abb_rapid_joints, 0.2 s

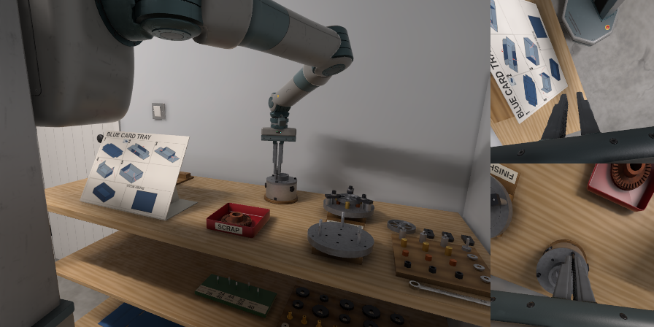R joints 86 40 -110 76 -87 67 -150, 691 -334 129, 0 0 -100, -10 99 0, 4. L joints 103 72 -90 133 101 -96 129, 425 360 368, 0 0 -100, -93 37 0, 19. Torso joints 895. Base. Camera -370 -477 390, 95 24 -21, 25 -97 1
T_ROB_R: MoveAbsJ [86.4,40.2,-110.1,76.4,-87.2,67.4,-149.6], vmax, fine, tool0;
T_ROB_R: g_MoveTo 4.4;
T_ROB_L: MoveAbsJ [102.7,71.9,-90.1,132.6,100.9,-96.0,129.4], vmax, fine, tool0;
T_ROB_L: g_MoveTo 18.6;
Set_torso [895.1];
Set_base [0.0,0.0,0.0];

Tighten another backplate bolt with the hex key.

T_ROB_R: MoveAbsJ [86.3,40.1,-110.3,76.7,-87.8,67.1,-149.1], vmax, fine, tool0;
T_ROB_R: g_MoveTo 0.0;
